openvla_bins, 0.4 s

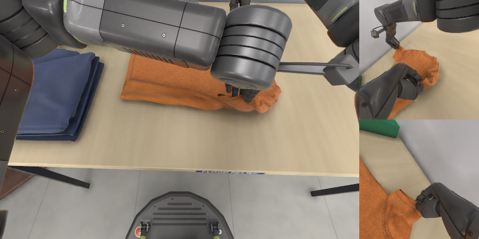R 197 -356 611, 0 46 89, -46 -79 41, 0, tips 16 50 121, 21 58 126, 4 52 124, -13 49 122, -27 51 109. L 153 -49 401, 15 55 82, -34 81 -48, 0, tips 17 -46 121, 22 -59 126, 4 -53 123, -13 -51 122, -28 -52 110. Base. Head 0 52. Camera 434, 0 -47 -88

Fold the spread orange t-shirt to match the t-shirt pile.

128 128 128 128 128 128 0 128 128 128 128 128 128 128 128 128 128 128 128 128 128 128 128 131 128 128 129 130 0 128 128 128 128 128 128 128 128 128 128 128 128 128 128 128 128 128 128 128 128
